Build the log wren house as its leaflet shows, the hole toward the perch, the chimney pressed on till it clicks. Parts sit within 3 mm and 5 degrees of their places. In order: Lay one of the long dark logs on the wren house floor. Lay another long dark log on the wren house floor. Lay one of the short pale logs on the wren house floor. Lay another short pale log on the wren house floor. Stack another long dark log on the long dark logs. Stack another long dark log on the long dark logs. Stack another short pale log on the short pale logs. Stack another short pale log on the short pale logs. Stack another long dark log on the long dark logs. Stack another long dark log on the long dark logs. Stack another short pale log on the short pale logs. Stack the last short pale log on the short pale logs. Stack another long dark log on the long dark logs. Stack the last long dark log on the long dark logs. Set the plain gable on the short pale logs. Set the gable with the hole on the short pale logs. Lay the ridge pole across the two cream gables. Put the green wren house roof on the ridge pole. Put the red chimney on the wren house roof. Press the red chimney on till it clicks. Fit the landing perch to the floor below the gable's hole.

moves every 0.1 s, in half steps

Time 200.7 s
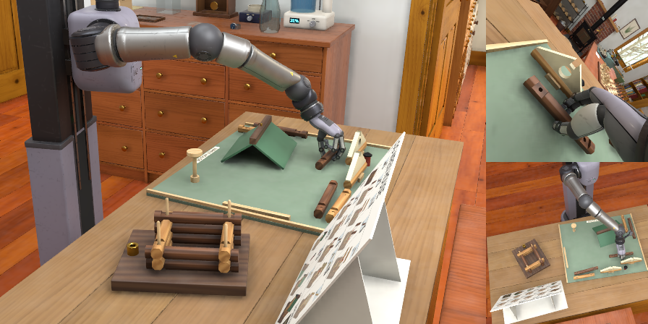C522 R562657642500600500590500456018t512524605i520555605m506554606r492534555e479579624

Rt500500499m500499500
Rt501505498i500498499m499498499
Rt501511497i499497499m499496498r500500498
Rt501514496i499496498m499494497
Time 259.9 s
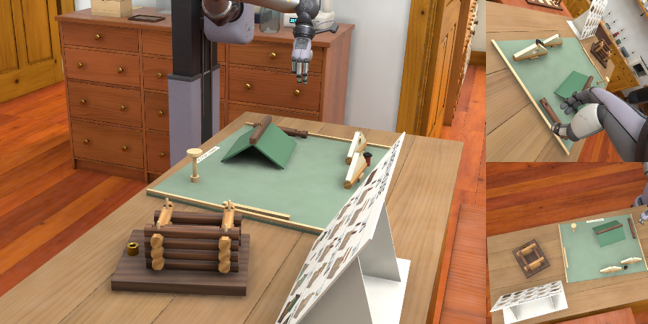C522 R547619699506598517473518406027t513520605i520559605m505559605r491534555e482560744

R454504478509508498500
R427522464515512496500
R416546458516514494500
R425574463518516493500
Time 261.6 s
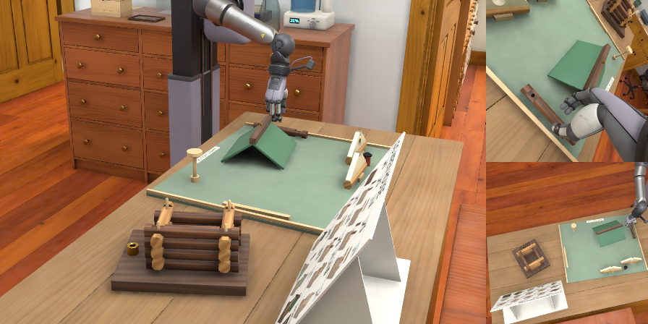C522 R530646690515593533461536415027t513520605i520559605m505559605r491534555e474573740

R500542503
R500548503
R498546501
R498536501
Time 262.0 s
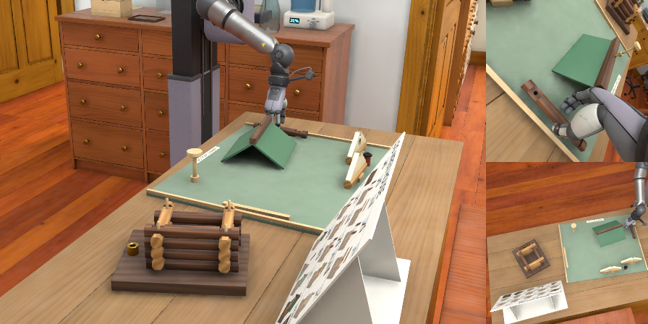C522 R530654690515593533461536416027t513520605i520559605m505559605r491534555e477574739

R498522501
R500510503
hold
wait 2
Rt500506500i500495500m500495500
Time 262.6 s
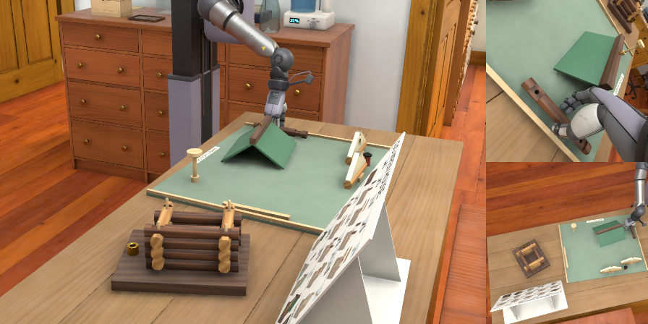C522 R530656690515593533461536415027t513520605i520559605m505559605r491534555e478575739

hold
Rt500506500i500495500m500495500
Rt500500499i500495500m500495500
Rt500503499i500499500m500499500
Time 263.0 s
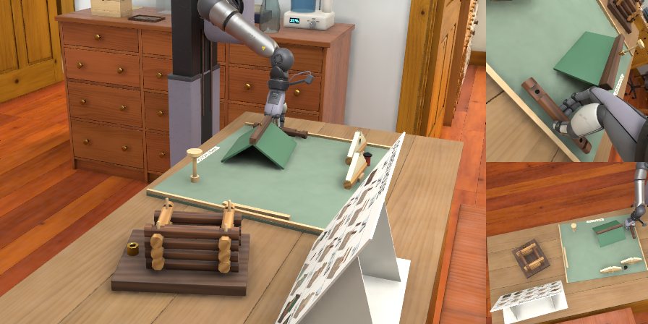C522 R530656690515593533461536415018t513523605i520554606m505554606r491534555e478575739

Rt500508498i500498499m500498499
Rt501513497i500497498m500497498r500500498
Rt501514496i499495498m500495498
R494496499r500500498
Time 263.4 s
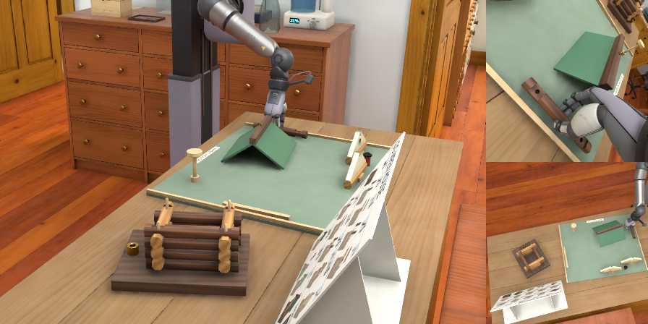C522 R530656690515593533461536415016t513525604i520554605m506554605r491534554e478575739

R485494494r500500498
R475494492502502499500r500500498
R471498490t501511497r500500498
R474500493
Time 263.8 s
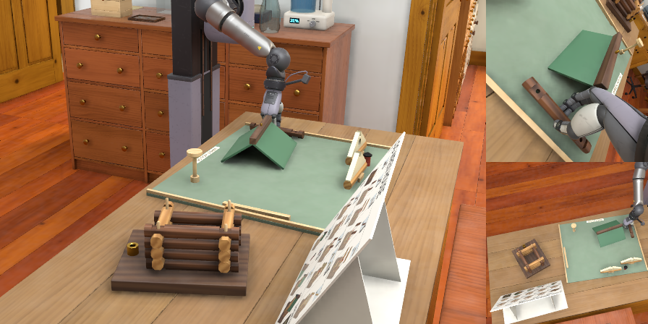C522 R527655689516593533460537416016t513526604i520554605m506554605r491534551e475576739

Rr500500498
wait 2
Rr500501498
hold
Rt501508498i500496499m499496498r500500499
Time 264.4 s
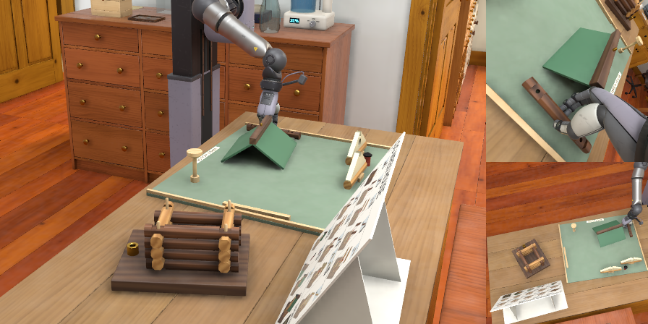C522 R525656688516593533460537416016t513526604i520554605m506554605r491535548e474576739

Rt500503500i500499500m500498500r500499501
Rt500499500i500501500m500501500
Rt500498500i500502500m500502500
Rt500497500i500503500m500504500
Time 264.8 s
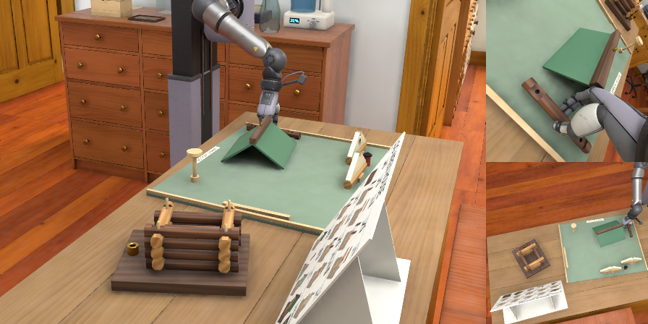C522 R525656688516593533460537416019t513524605i520555605m505555606r491534549e474576739

Rt500497500i500504500m500504500
Rt500497500i500502500r500500502
Ri500501500r500500504
Rr500500504
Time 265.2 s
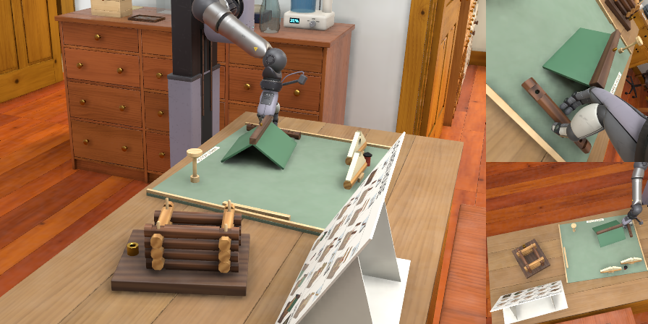C522 R525656688516593533460537416026t512521605i520558605m505559606r491534551e474576739

Rt500499500i500501500r500500504
R500498503496500501500
R501500504487500506500
R502502506475500513500e501494502
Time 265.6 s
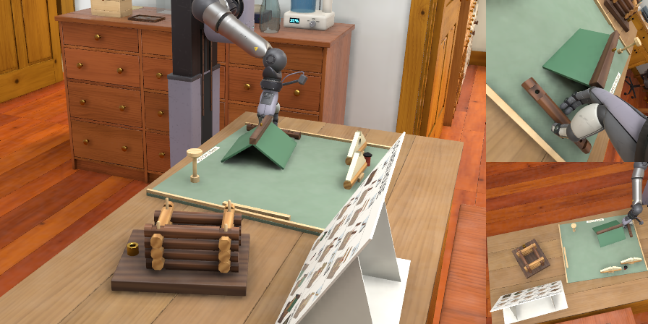C522 R525656688515594531460535415027t512520605i520559605m505559606r491534555e473576739

R504504507467500517500
R504504507463500518500
R506502508460500517500
R505502506463500518500
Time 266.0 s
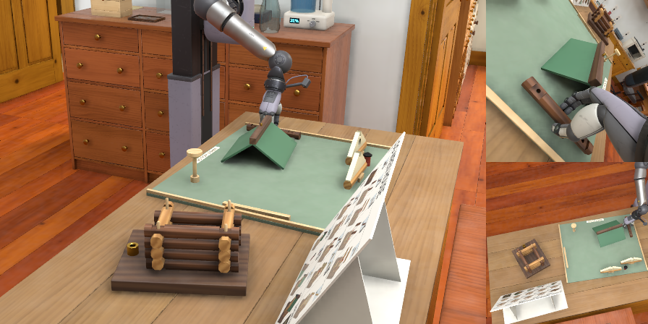C522 R525657688506599511457512410027t512520605i520559605m505559606r491534555e476574740

R502502506473500512500
hold
R500500503
R500500503498500501500
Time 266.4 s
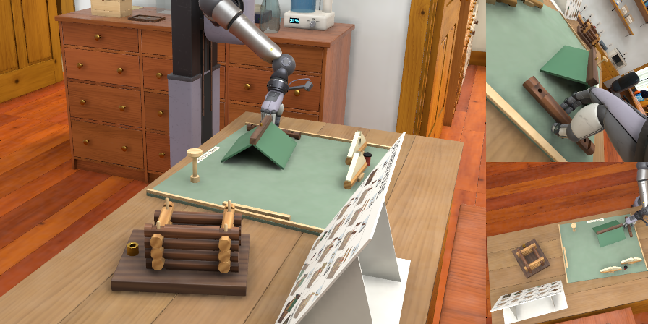C522 R525657688501600500457500410027t512520605i520559605m505559606r491534555e479572740

hold
hold
hold
Rt500506500i500495500m500494500
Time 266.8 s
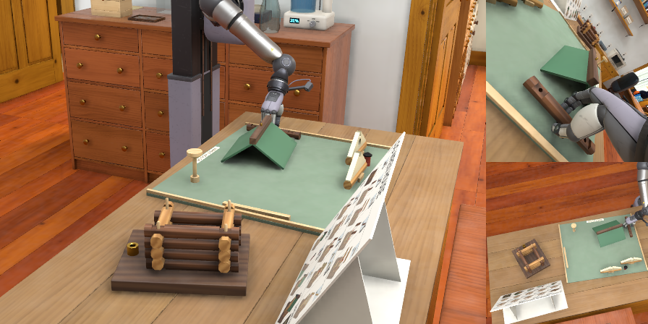C522 R526657689500600499457499410027t512520605i520559605m505559606r491534555e479572740

hold
Rt500506500i500495500m500494500
Rt500506500i500495500m500494500
Rt500500499i500495500m500499499
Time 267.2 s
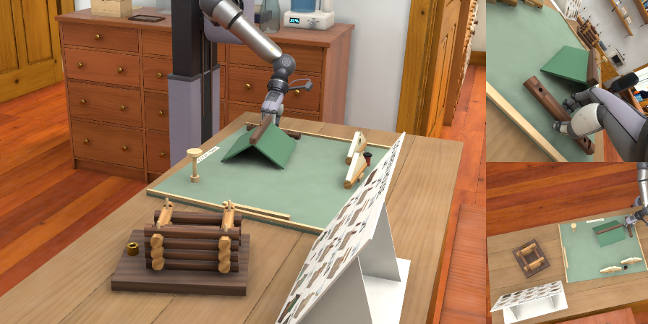C522 R525657688500600499457499410017t512523605i520553606m506553606r491534555e479572740

Rt501506498i500499499m500497498
Rt501511497i499498499m500496498r500500498
Rt502515496i499496498m499494498
R500486503r500500498
R500468503t501512496r500500498
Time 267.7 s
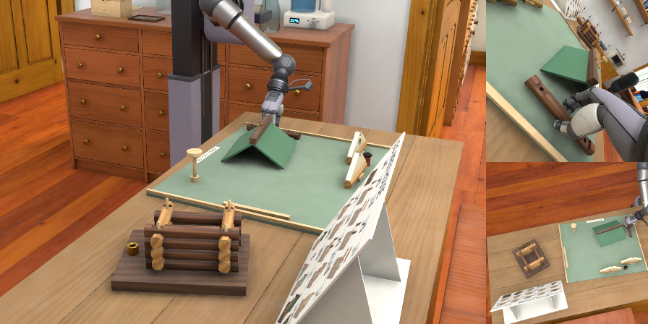C522 R525657689500600499457499410016t513526604i520554605m505553606r491534553e479572740

R501438502500498500500i499494498m500493497r500500498e467490504
R501406502500492500500r500500498
R499378496500488500500
R496358485500482500500r500500498
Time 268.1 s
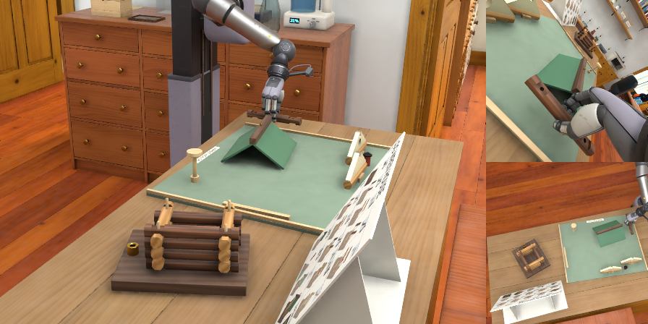C522 R526644688500600499460499408016t513525604i520554605m505553605r491534551e472569741

R492364465500482500500e460476515
R488388435500482500500e484484508
R485424416500484500500t500512497r500501498e506494501
R486456413498486501500
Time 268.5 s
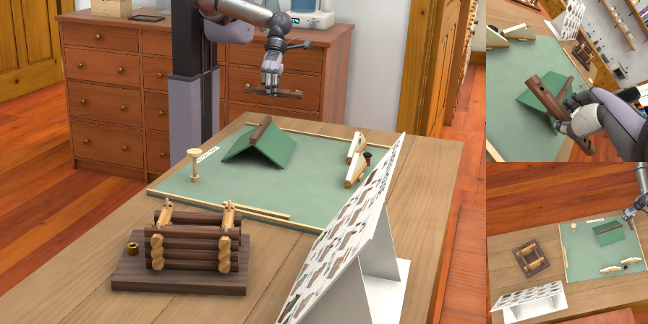C522 R524624679501600500470500405016t513525604i520554605m505553605r491534549e468566743

R488478432498490501500
R494490461
Ri500495499r500501499
hold
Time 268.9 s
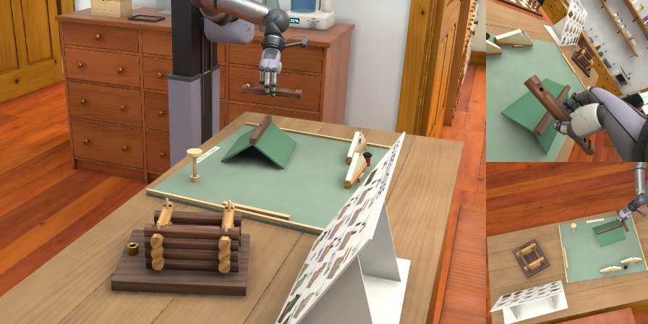C522 R522622670500600500474500403016t512525605i520553605m505553605r491535548e471565742

hold
R500498503
hold
B500497500
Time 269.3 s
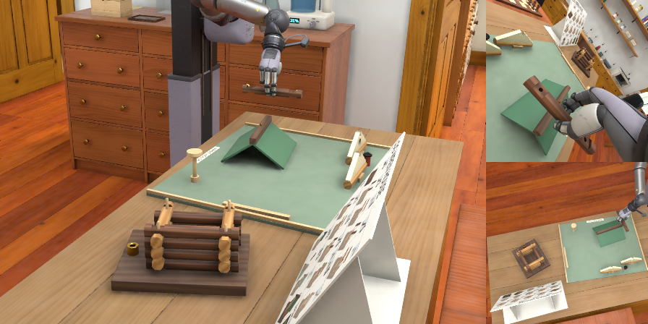C522 R522622670500600499474499403016t512525605i520553605m505553605r491536547e471565742

B501490500
B502481500
B502473501
B503465501
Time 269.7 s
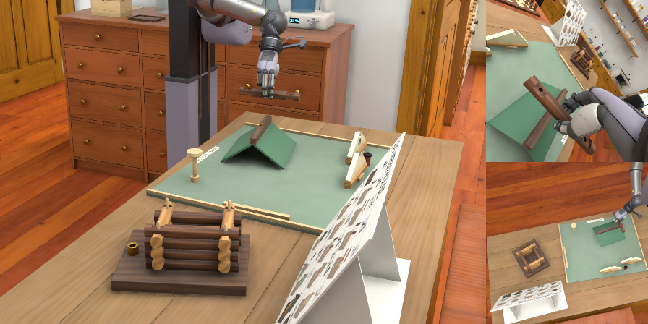C522 R520622662500600499474499403016t512525605i520553605m505553605r491536547e469566735

B503459501
B504453501
B504447501
B505442501
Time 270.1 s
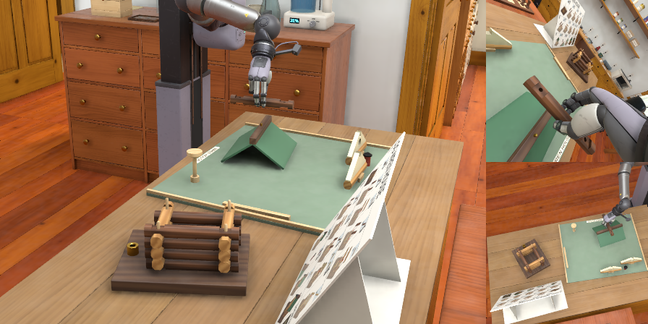C522 R514621642500600499474499403016t512525605i520553605m505553605r491536547e463566716

B505438501
B505434501
B505431502
B506429502
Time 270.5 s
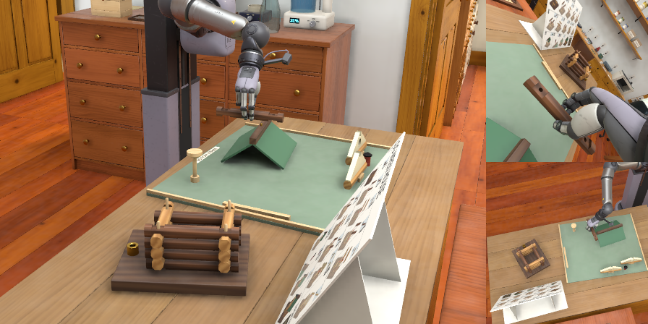C522 R506622614500600499475499403016t512525605i520553605m505553605r491536547e454565690

B506428502
B506428501
B506429501
B505431501
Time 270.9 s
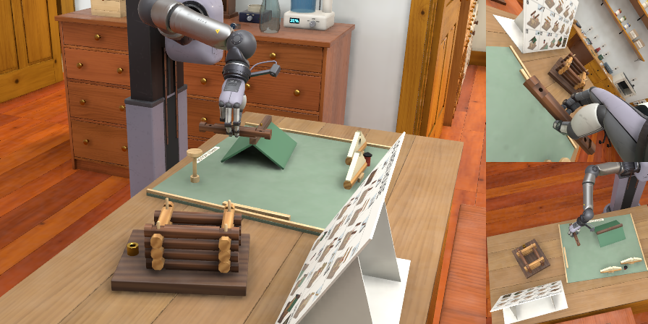C522 R497622585500600499475499403016t512525605i520553605m505553605r491536547e445565660

B505433502
B505436502
B505440501
B505445501
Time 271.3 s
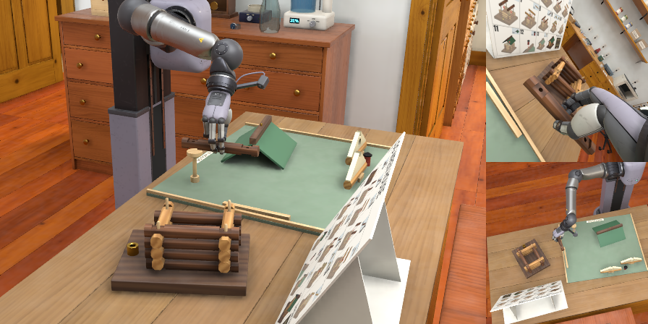C522 R489622559500600499476499403016t512525605i520553605m505553605r491536547e437565634

B504451501
B503457501
B503463501
B503470501
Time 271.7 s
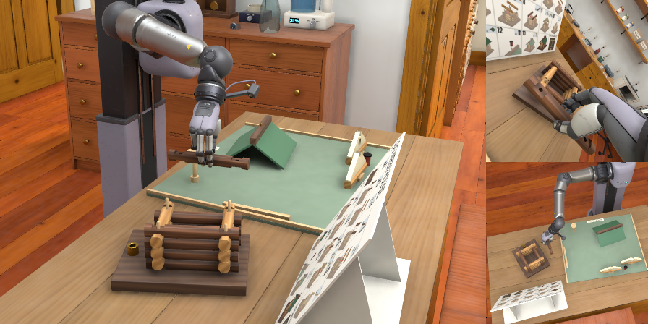C522 R485622542500600499476499403016t512525605i520553605m505553605r491536547e432565615

B502478500
B501486500
B500494500
Rt502512496i499494498m500494498
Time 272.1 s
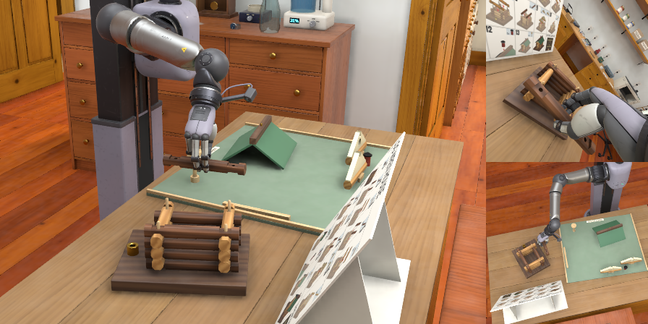C522 R483622537500600499476499403016t512525605i520553605m505553605r491536547e430565609

hold
hold
hold
hold
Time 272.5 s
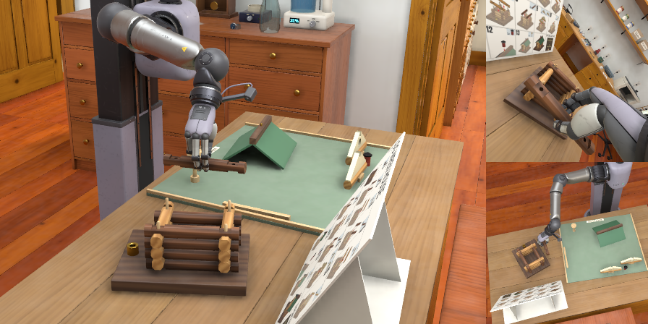C522 R483622538500600499476499403016t513525604i520553605m506553605r491536547e430565609

hold
hold
R498498478500492500500
R495498453498484501500
R492502427498478501500
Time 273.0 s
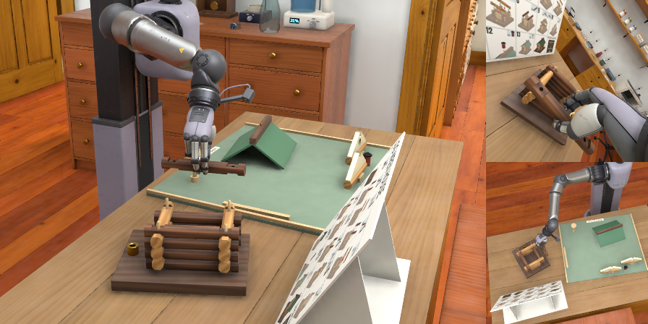C522 R483622533500600499481499402016t513525604i520553605m506553605r491536547e431566609

R491506417498474501500
R492518424498474501500
R493528441498478501500
R496534467
